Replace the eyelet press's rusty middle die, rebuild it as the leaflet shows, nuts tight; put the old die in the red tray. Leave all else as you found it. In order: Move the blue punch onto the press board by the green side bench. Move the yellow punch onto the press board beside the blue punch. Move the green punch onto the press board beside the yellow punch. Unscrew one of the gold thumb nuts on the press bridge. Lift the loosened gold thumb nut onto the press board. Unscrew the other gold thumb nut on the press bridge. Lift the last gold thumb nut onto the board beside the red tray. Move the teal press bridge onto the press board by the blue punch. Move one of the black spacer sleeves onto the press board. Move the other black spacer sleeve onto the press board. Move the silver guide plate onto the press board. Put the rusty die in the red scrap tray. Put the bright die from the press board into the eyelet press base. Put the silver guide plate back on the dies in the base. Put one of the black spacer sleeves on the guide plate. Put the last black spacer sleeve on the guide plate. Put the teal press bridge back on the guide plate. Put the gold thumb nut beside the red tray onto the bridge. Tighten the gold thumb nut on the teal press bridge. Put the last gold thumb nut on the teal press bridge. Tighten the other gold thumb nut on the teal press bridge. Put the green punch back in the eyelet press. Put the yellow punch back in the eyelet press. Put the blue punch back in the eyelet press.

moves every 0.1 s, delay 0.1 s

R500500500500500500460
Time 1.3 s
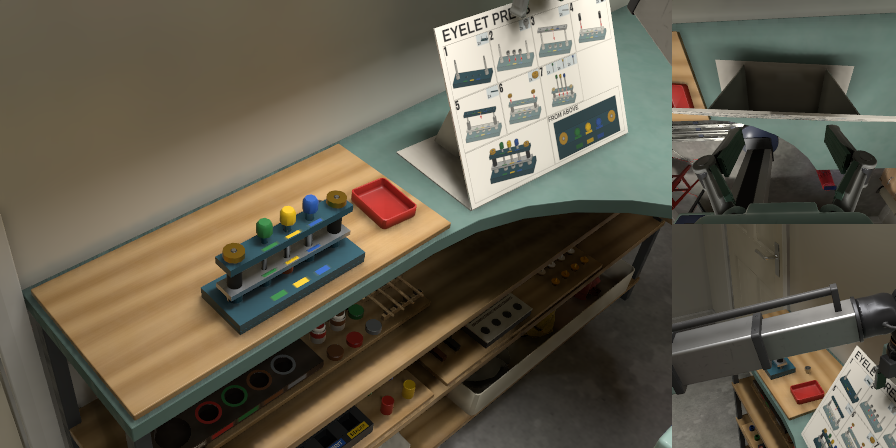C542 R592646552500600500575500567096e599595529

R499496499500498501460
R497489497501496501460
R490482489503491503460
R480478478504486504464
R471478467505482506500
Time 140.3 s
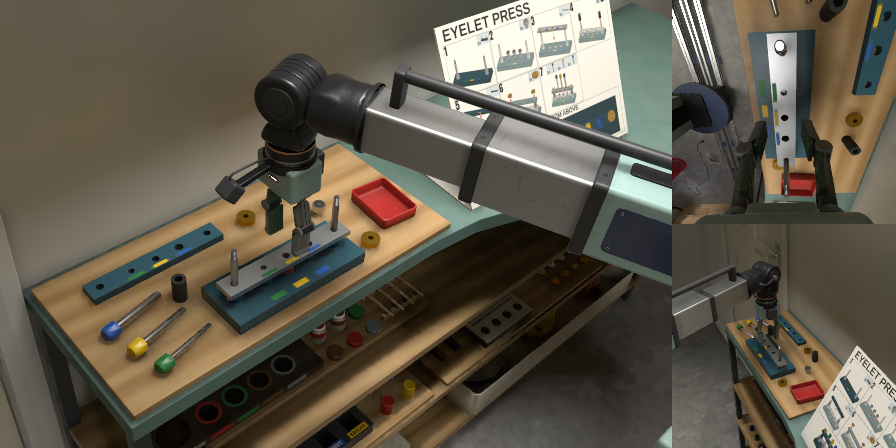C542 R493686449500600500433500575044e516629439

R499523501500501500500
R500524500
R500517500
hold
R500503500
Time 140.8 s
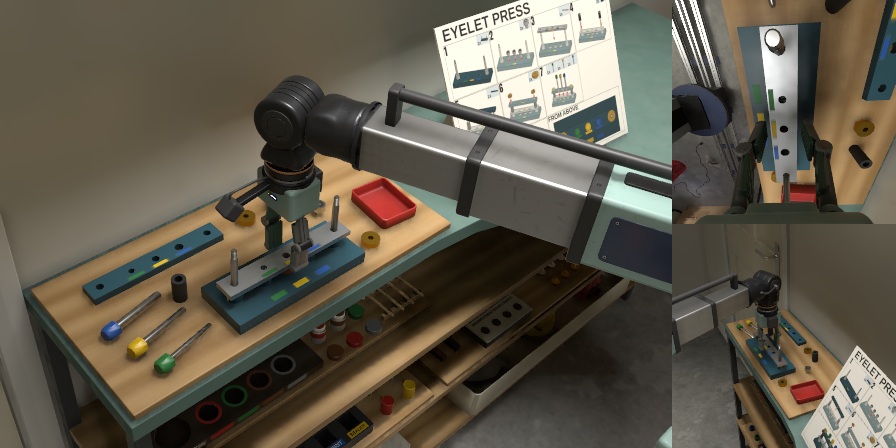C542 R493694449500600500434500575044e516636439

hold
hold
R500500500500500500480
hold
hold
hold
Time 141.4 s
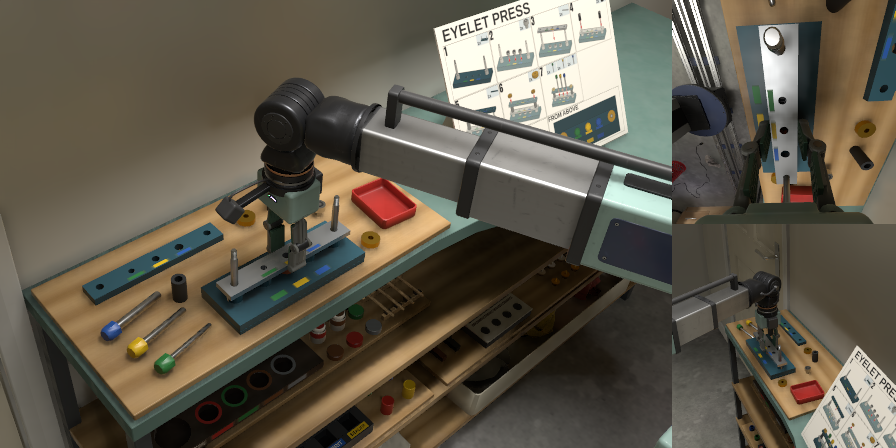C542 R493694449500600500434500575034e516637439

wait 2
R500495500
R500487500
R500474500
R500462500
R500452500
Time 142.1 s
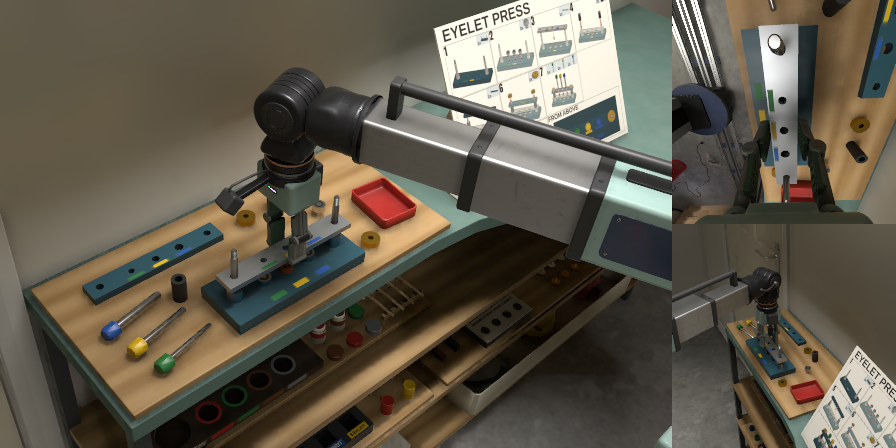C542 R493689449500600500434500575034e516634439

R500447500
R495455505
R487471514
R478497524
R472523530500499500500
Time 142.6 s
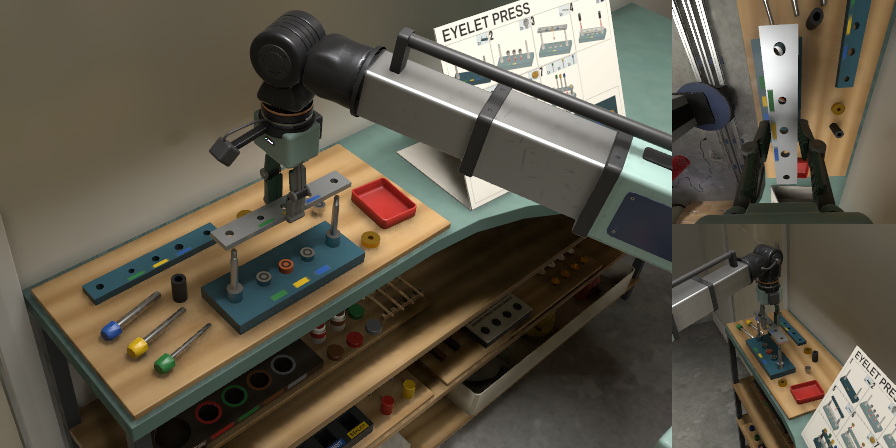C542 R491672452500600500434500575034e514618440

R471544531
R473557528
R478561523
R484560518
R490552512
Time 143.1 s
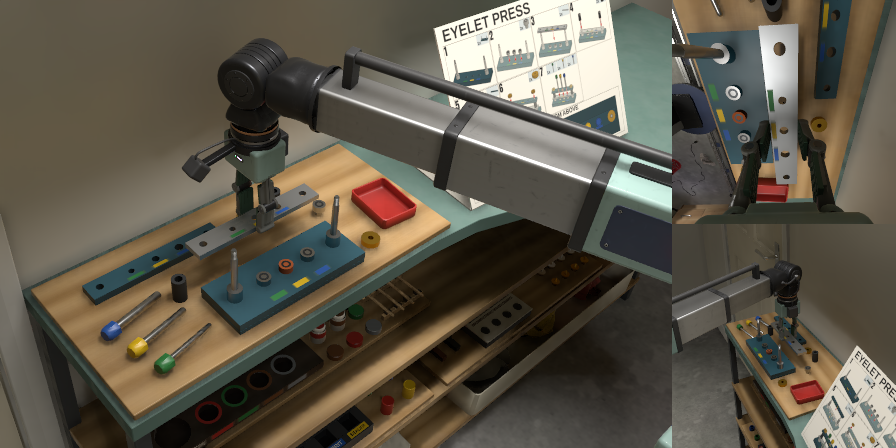C542 R481691464500600500433501575034e503632451

R495539506
R498524502
hold
R500504500
hold
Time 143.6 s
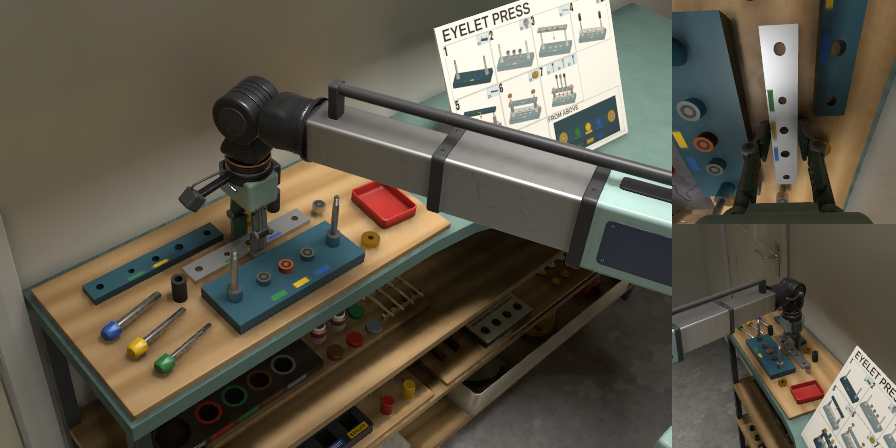C542 R479704466500600500433500575034e501645454

hold
R500500500500500500510
hold
hold
hold
R500499500
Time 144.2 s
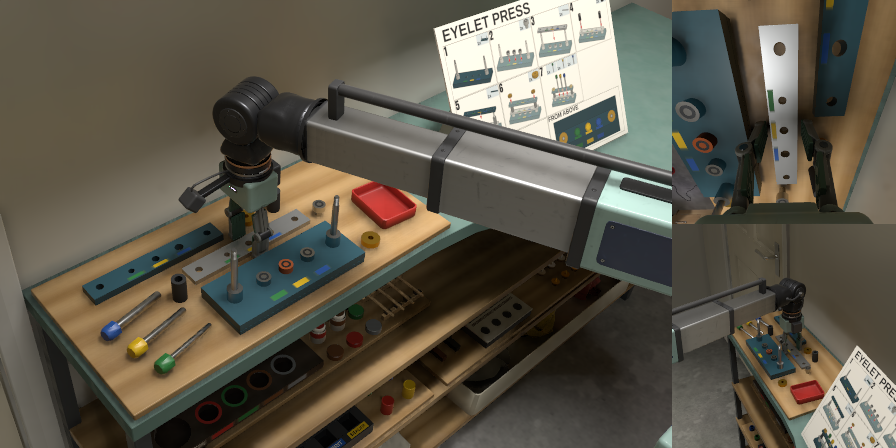C542 R479704466500600500433500575044e501646454

R500491500
R502482498
R510470490
R520463479
R531465467
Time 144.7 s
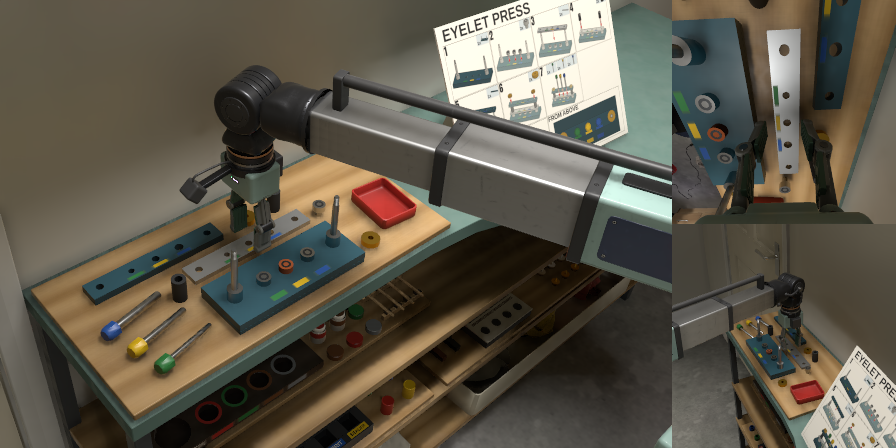C542 R480698464500600500433500575044e502641453

R537473461
R533486464
R525497472500500500500
R515502484
hold
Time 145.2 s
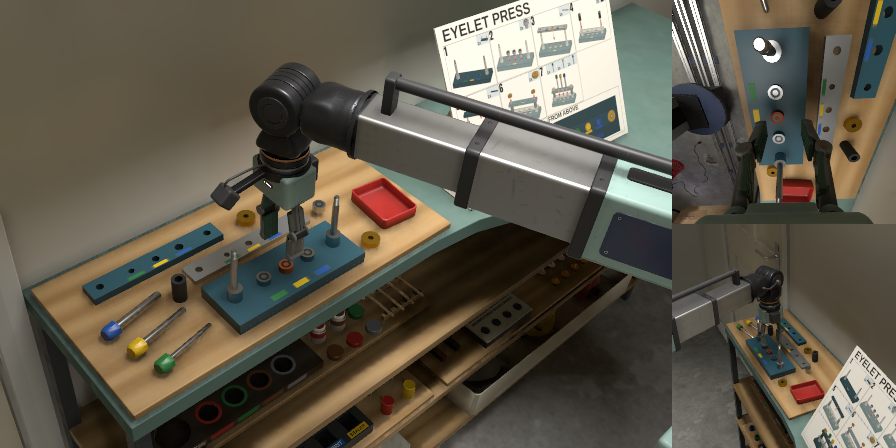C542 R492690450500600500433500575044e514633440

hold
hold
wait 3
R500508500500500500488
R500516499
R500523499
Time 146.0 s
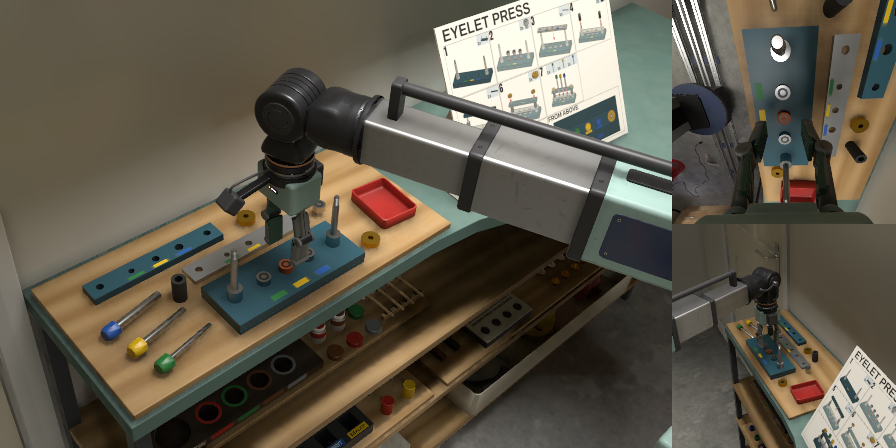C542 R493691449500600500433500575044e516634439

R500523500
R500517500
hold
hold
hold
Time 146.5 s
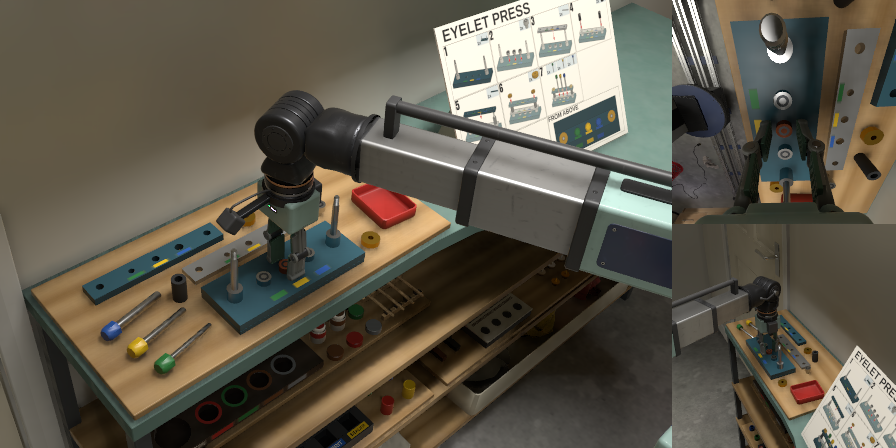C542 R493699449500600500433500575032e516640438

hold
R500500500500500500481
hold
hold
hold
hold
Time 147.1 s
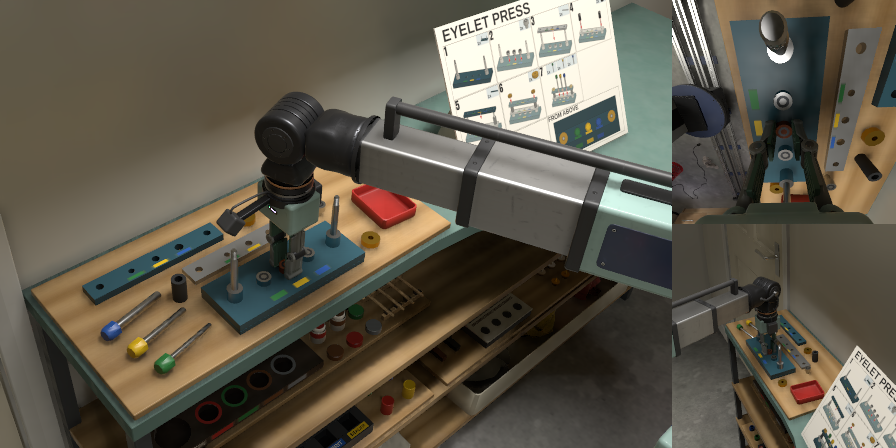C542 R493699449500600500433500575020e516641438

hold
R500496500
R500488500500500500490
R501475501
R502460502
R506449507
R511443514
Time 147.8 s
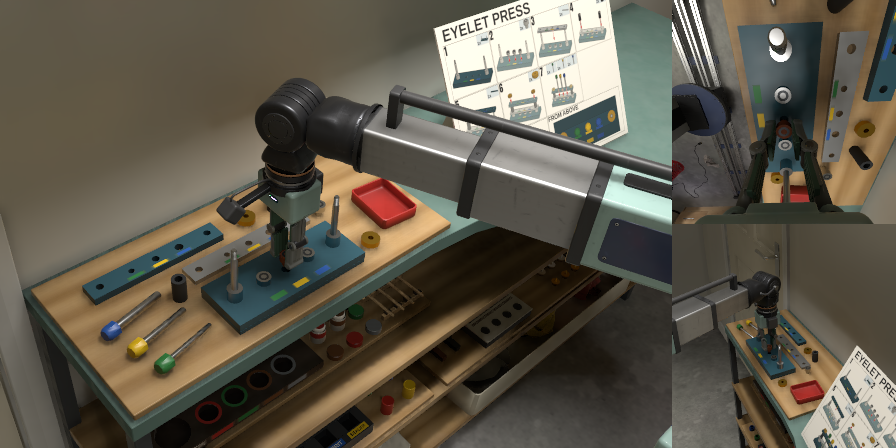C542 R493692449500600500433500575020e516635439

R519447524
R528455534
R535469542
R540483548
R541496551
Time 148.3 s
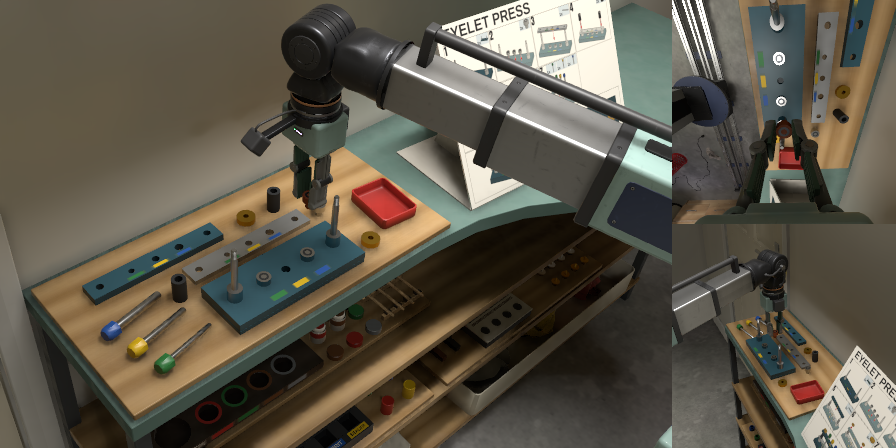C542 R502672459500600500433500575020e524618447

R542507552
R541516551
R541524549
R538530546
R534535541
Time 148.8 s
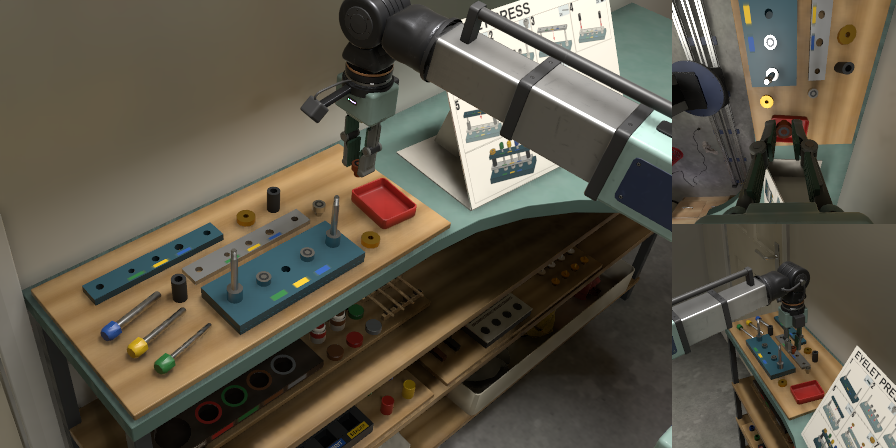C542 R521676481500600500433500575020e542622467

R527535532
R518531522
R510522512
hold
R502505502
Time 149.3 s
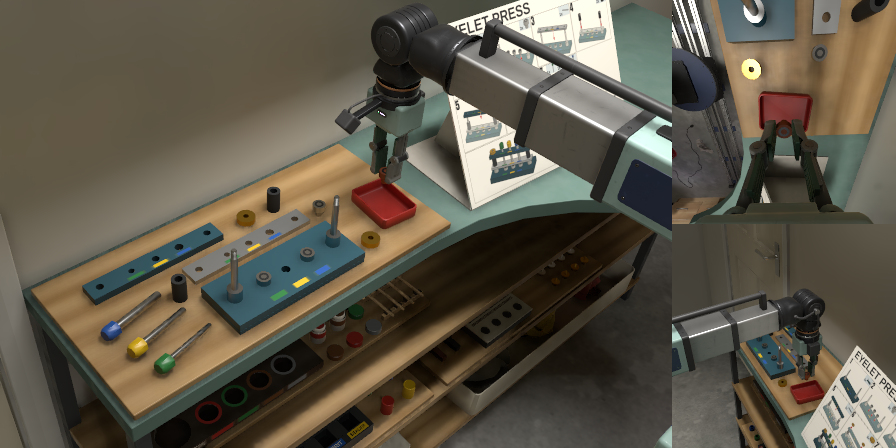C542 R530688491500600500433500575020e548631474

hold
hold
hold
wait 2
R500506500
R499514500
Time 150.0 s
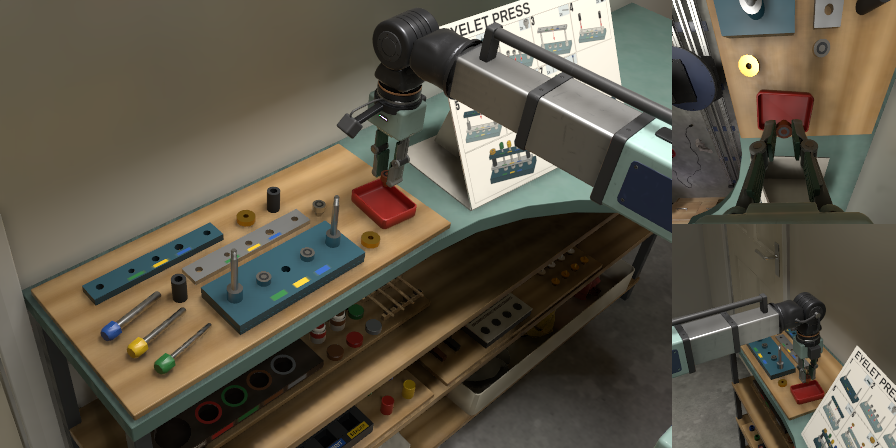C542 R531689492500600500433500575020e549632474

R499524500
R500529499
R500526499
R500519500
R500511500
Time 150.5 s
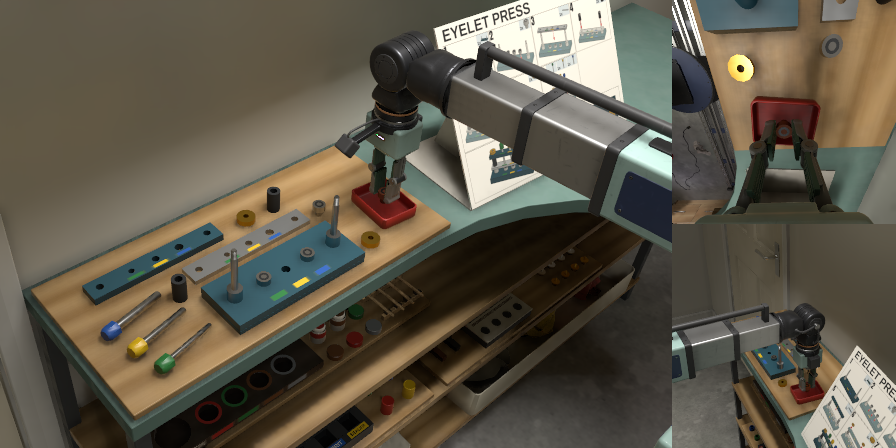C542 R531698492500600500433500575020e548640474

hold
hold
hold
R500501500500500500512
hold
hold
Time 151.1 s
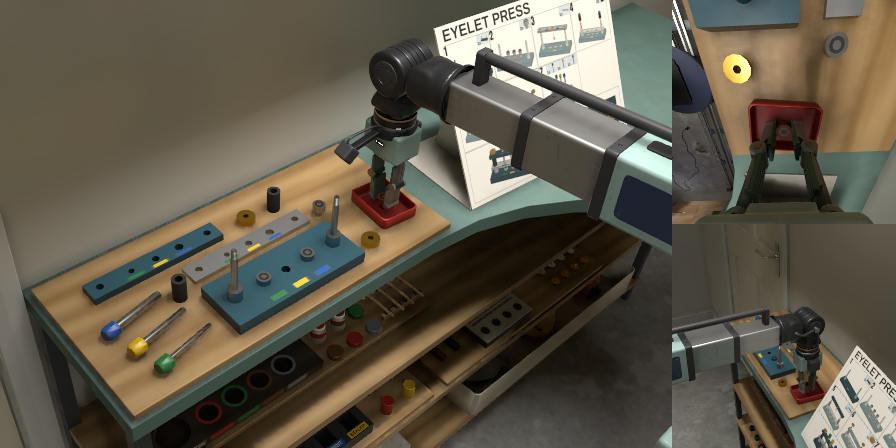C542 R531700492500600500433500575021e548642474

R500500500
R500499500
R500493500
R498487499
R489479497
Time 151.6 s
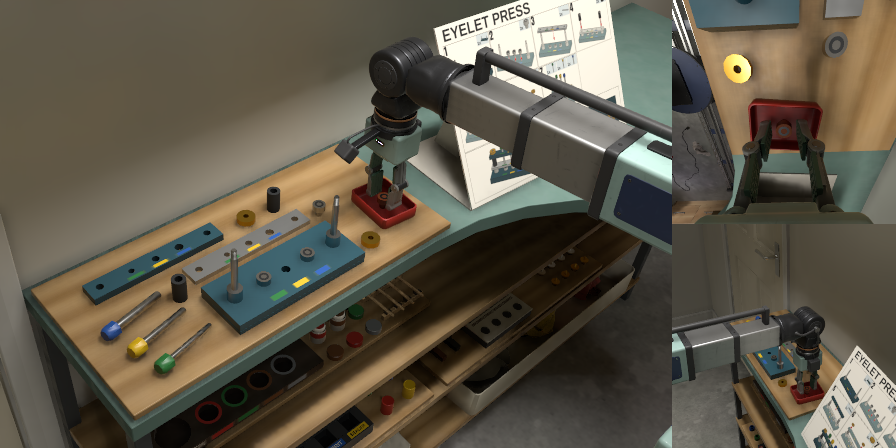C542 R531699492500600500433500575032e548642474

R477475494
R462477491
R452483489
R448491488
R451498488
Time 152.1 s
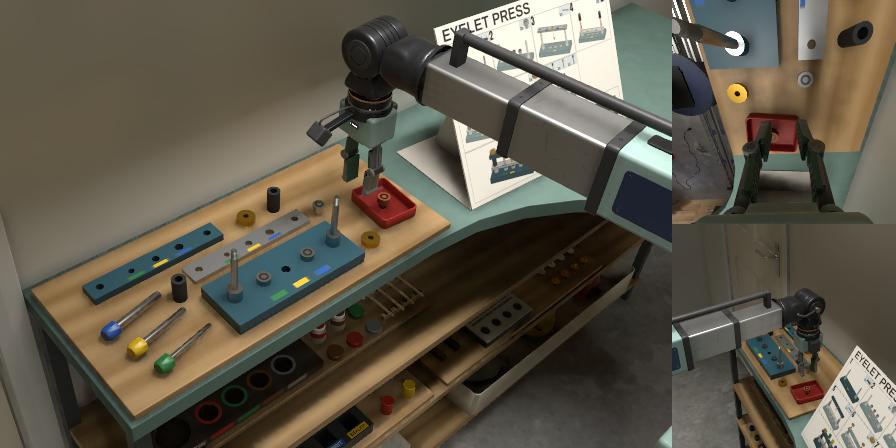C542 R518691489500600500433500575032e539634473

R461504490
R473508493
R485507496
hold
hold
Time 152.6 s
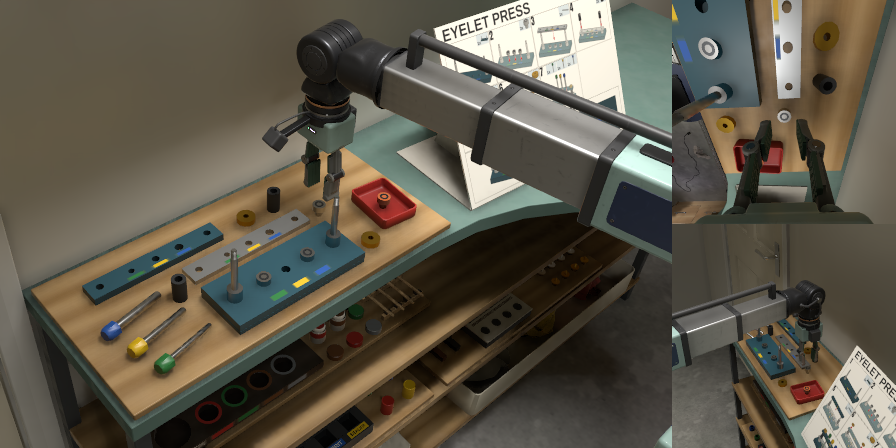C542 R505693486500600500433500575032e525635471

hold
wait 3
R500508500
R500516500
R500523500
R500524500
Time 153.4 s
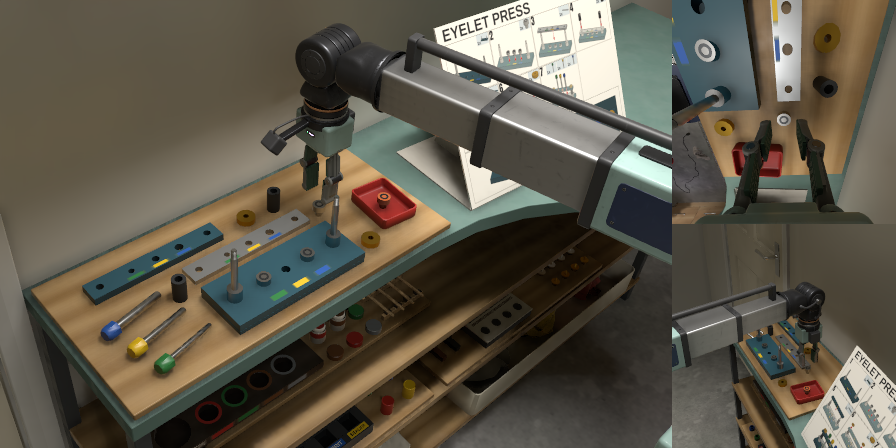C542 R505695486500600500433500575032e525637471

R500518500
hold
R500503500
hold
hold
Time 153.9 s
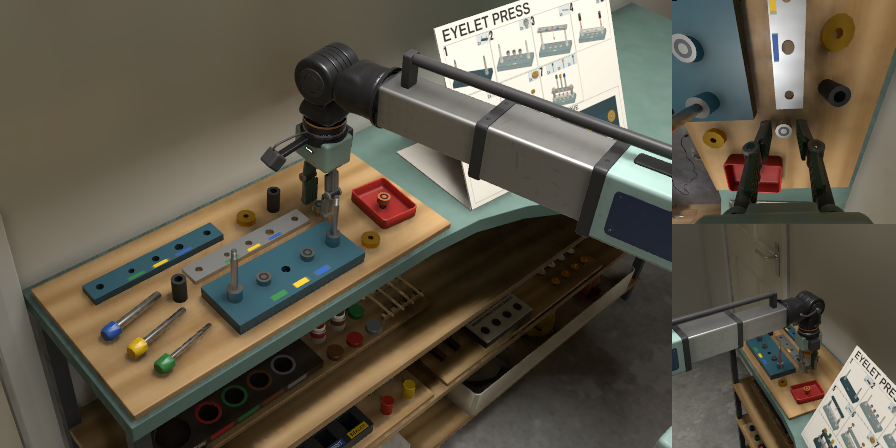C542 R505701486500600500433500575032e525643471

R500500500499500499481
hold
hold
R500500500500500500500
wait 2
R500496500500500500490
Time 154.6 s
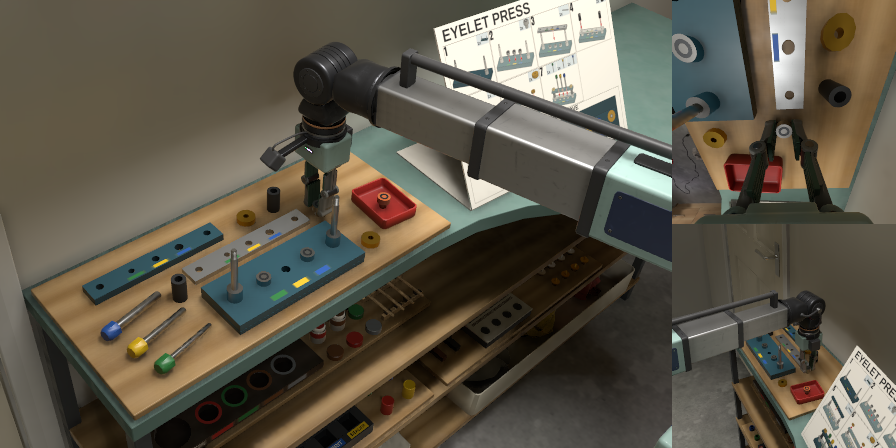C542 R505701486501600499433501575020e524643471

R500490500
R498481493
R495474481
R491473467
R488477454
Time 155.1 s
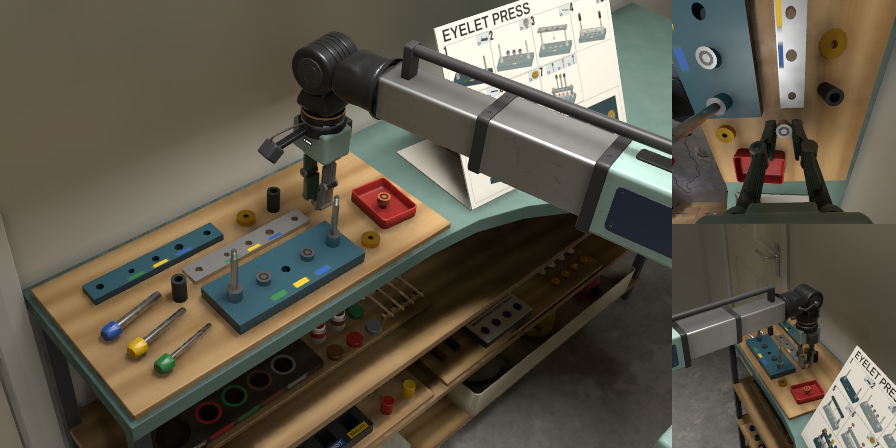C542 R504695483500600499433501575020e524638470

R486484445
R484490440
R484497440
R484502443
R487507452
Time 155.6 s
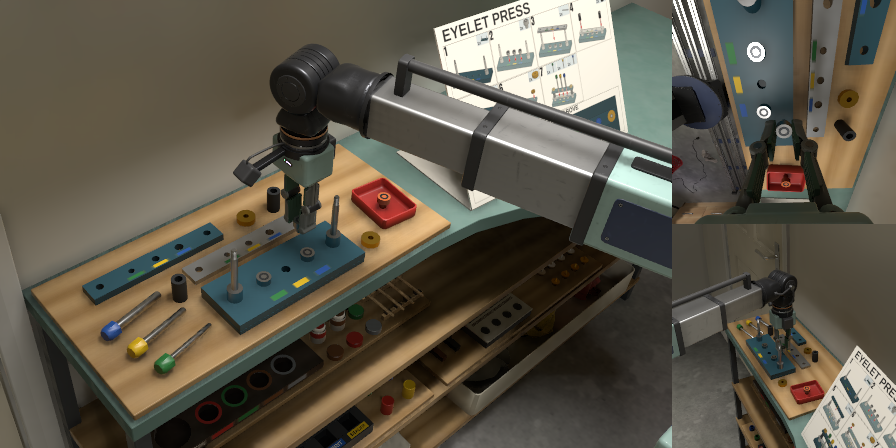C542 R497690461501600500433501575020e519633451

R491511465
R495510479
R497507489
R499503496
hold
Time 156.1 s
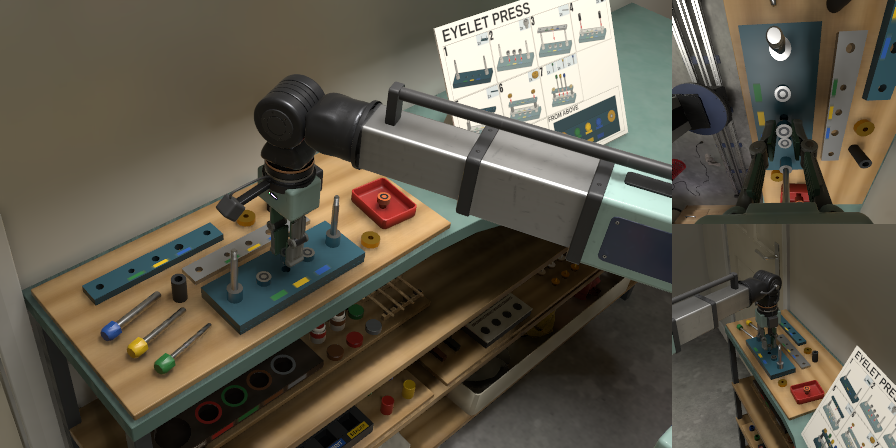C542 R493693449501600499433501575020e516636439

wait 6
R500502500
R499504500501500501500
R499506500
R500507500
R500508500
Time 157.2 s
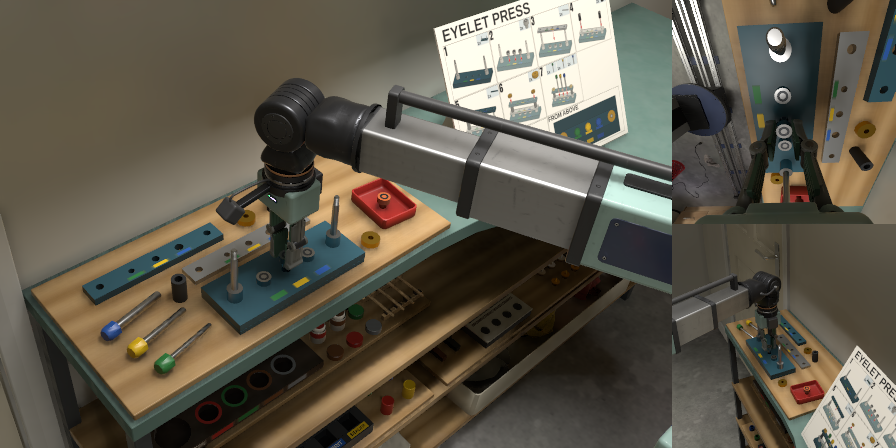C542 R493694449500600500433500575020e516637439

R500509500
R500509500
R500509500
hold
hold
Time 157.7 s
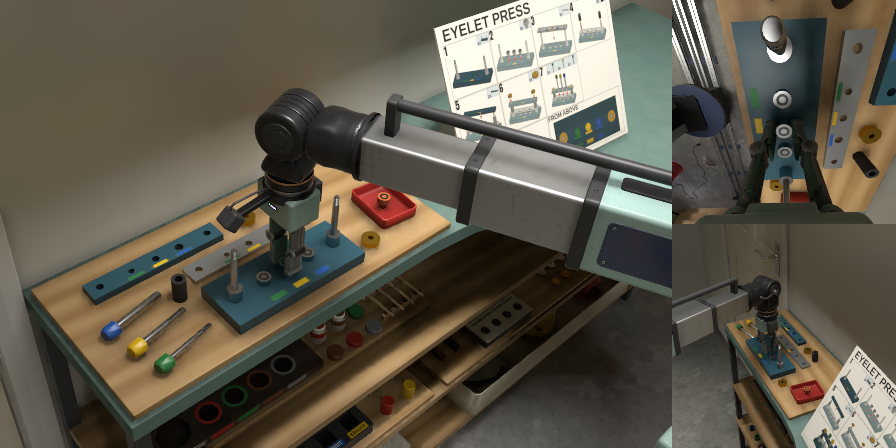C542 R493698449500600500433500575020e516640438

R500501500
hold
hold
R500500500500500500524
hold
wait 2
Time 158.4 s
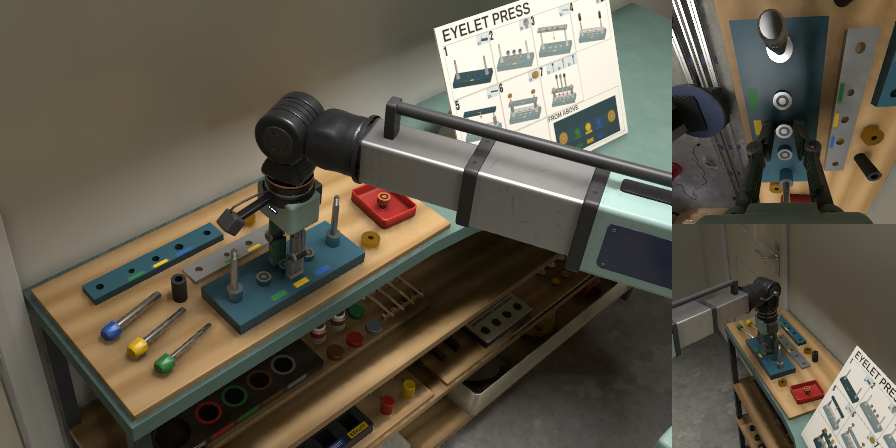C542 R493699449500600500433500575035e516641438

hold
hold
R500496500
R499489500
R493484507
R481483520
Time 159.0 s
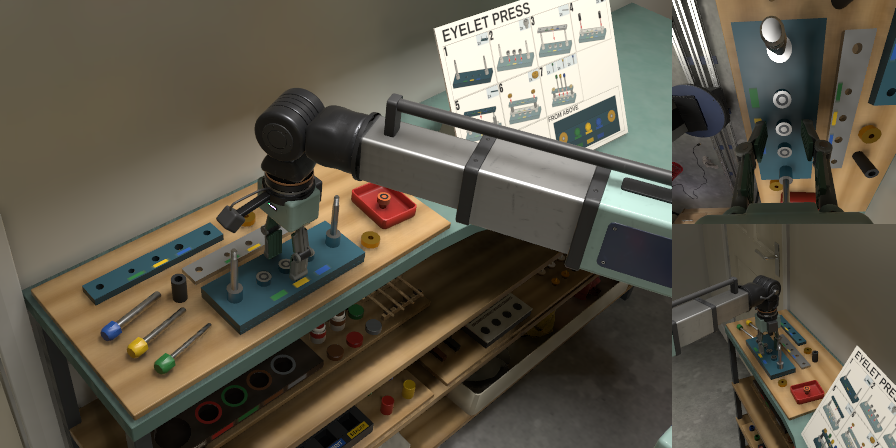C542 R493697449500600500433500575044e516640438

R470488532
R463496539
R466502536
R473508528500499500500
R483508518
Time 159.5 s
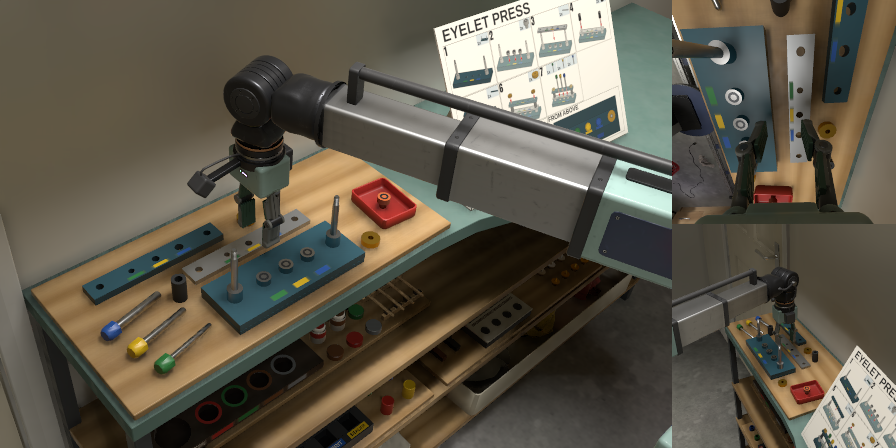C542 R482694462500600500433500575044e505636449

R492506510
hold
hold
hold
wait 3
R500508500
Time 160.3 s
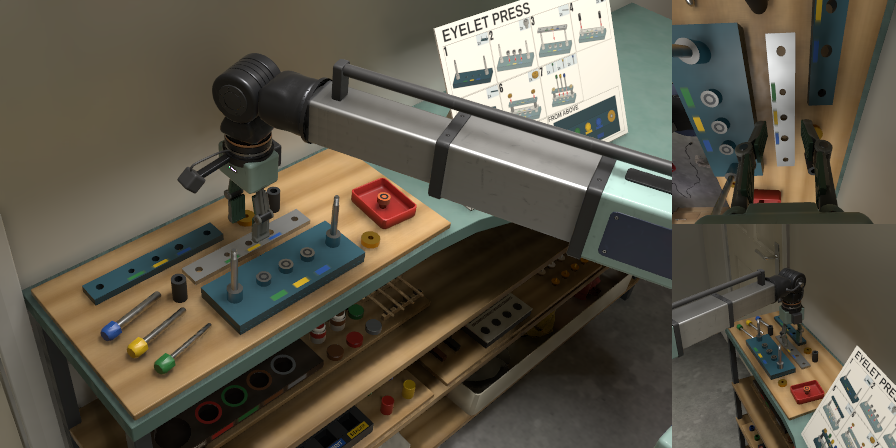C542 R479696466500600500433500574044e501638454

R500517500
R500524500500501500500
R500525500
R500517500
hold
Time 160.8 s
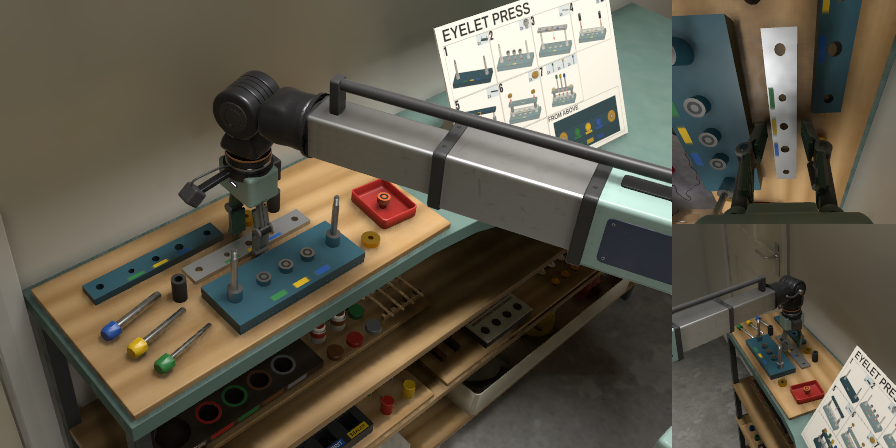C542 R479703466500600500433500575044e501644454

hold
R500501499
hold
hold
R500500500
R500500500500500500480
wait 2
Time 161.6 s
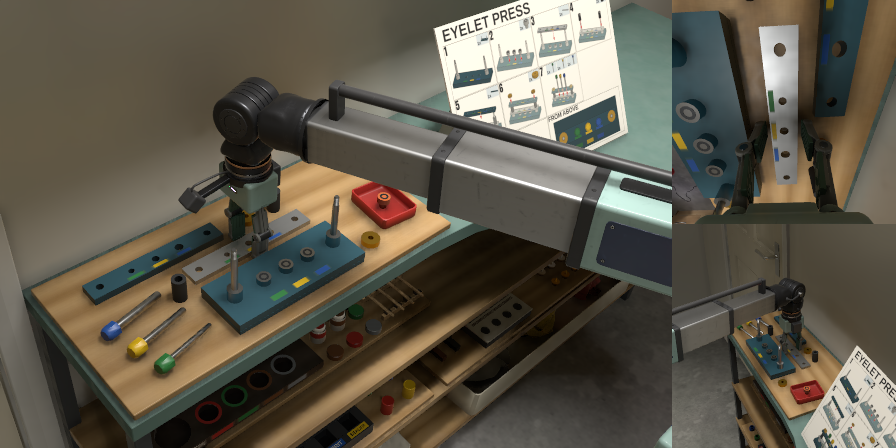C542 R479704466500600500433500575044e501646454

hold
hold
hold
R500499500
R500493500
R500485500
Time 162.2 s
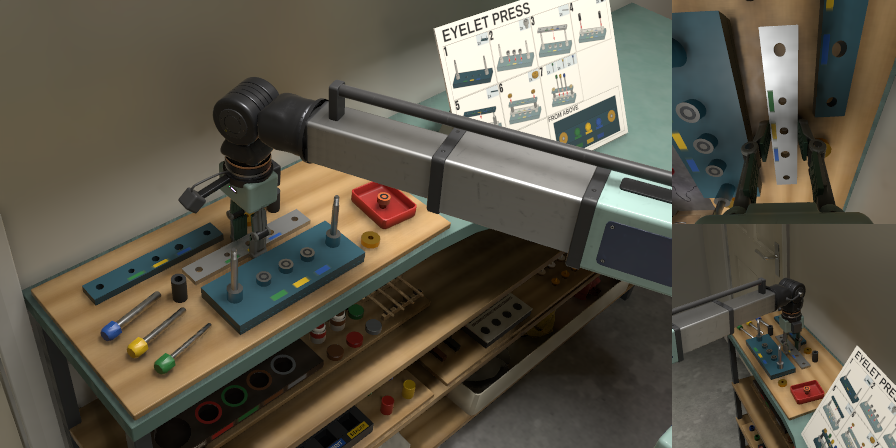C542 R479704466500600500433500575034e501646454

R502471498
R505460495
R510450490
R515446484
R520446479
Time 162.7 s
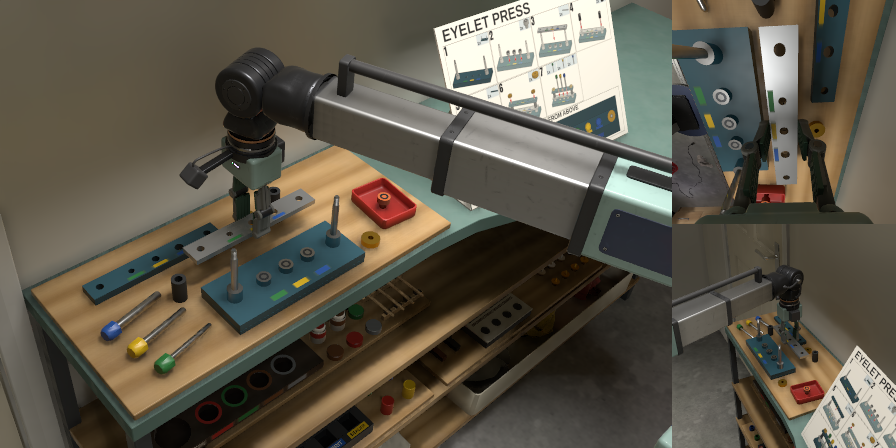C542 R481690464500600500433499575034e502635452

R524450474
R528459471
R529469470
R523486476
R515500484
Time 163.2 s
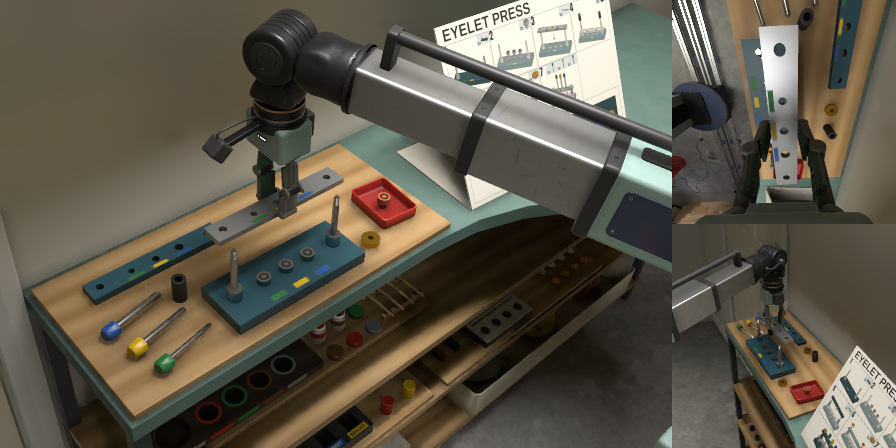C542 R490673453500600500433499575034e512619443

R507506492
hold
hold
hold
hold
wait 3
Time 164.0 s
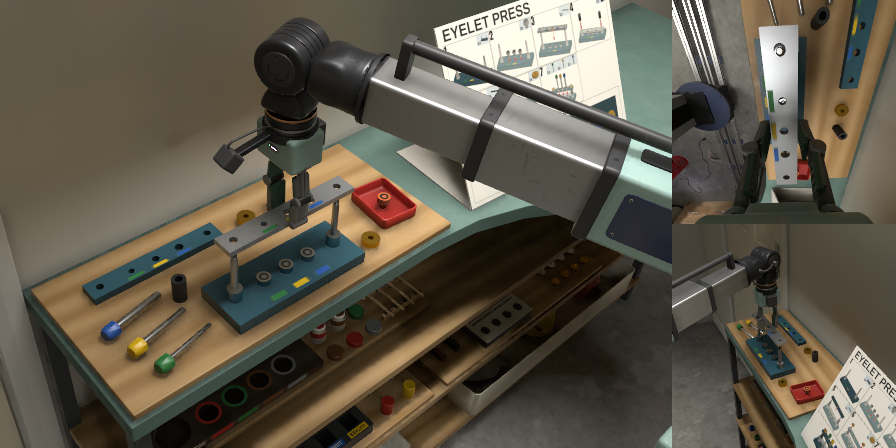C542 R493674450500600500433500575034e516620439

hold
R501502499500501500500
R501505499
R501507499
R500509500
R500512500
R500516500
